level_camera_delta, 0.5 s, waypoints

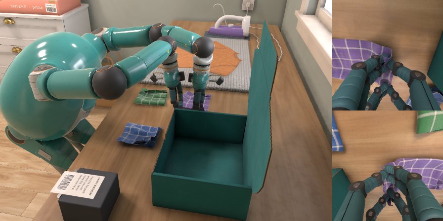R 41 569 963, 18 98 -4, 21 0 98, 0, tips 0 -8 145, 12 2 146, -12 4 147. L 117 569 947, -3 100 0, -22 -1 -98, 0, tips 0 6 145, 12 -4 146, -12 -2 147. Base. Camera 1382, 0 53 85, 100 0 0

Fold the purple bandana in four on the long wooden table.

R501494504500500500500t500531480i500477486m500475486 L501494504499500500500t500471481i500522488m500525485 B500500500
